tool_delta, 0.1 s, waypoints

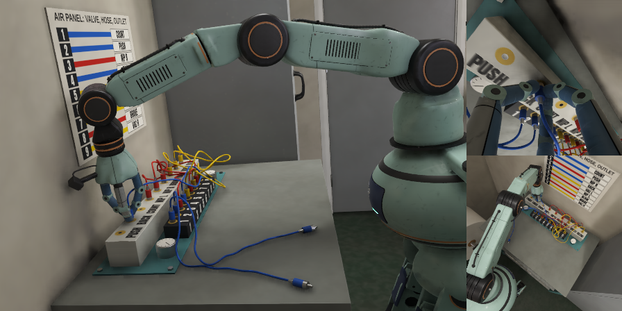R -271 341 865, 3 99 15, -22 -14 97, 4, tips 0 -16 145, 4 4 143, -5 7 145. Base. Camera 1271, -3 26 96, 99 11 0

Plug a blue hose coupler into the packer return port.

R498500500499500500502t500497500i502501501m496499500 B499500500
